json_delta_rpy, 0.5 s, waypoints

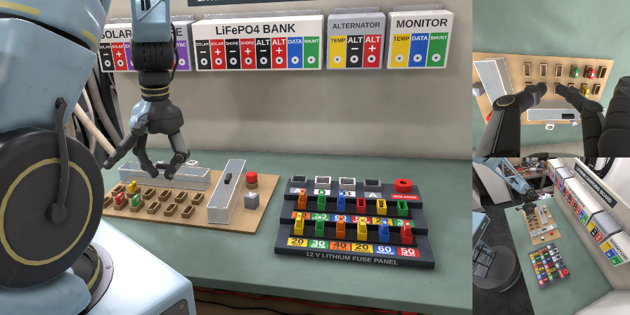R 460 364 117, -4 6 -100, -47 88 7, 15, tips 0 -20 176, 30 123 159, 0 18 178, -30 125 157. Camera -12 -388 527, 63 66 -41, 70 -71 -6

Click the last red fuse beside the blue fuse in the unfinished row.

{"arm": {"position": {"x": -59.3, "y": 92.7, "z": -23.2}, "rotation": {"roll": -0.1, "pitch": -0.2, "yaw": -0.7}, "thumb": {"thumb_x": 0.0, "thumb_y": 0.5, "thumb_z": -0.6}, "index": {"index_x": 0.0, "index_y": 2.3, "index_z": -2.2}, "middle": {"middle_x": 0.0, "middle_y": -0.1, "middle_z": 0.1}, "ring": {"ring_x": 0.0, "ring_y": 0.4, "ring_z": 0.2}}}
